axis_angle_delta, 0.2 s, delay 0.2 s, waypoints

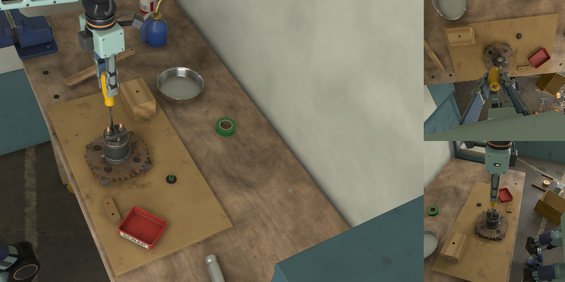R 467 86 282, 0 -1 -100, 17 -99 1, 26. Camera 225 -786 1125, 35 55 -76, 89 -46 8

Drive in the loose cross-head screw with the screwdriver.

position: 0.0 0.1 -0.4; rotation: 0.00 0.00 -1.00 49.6; gripper: 0.0
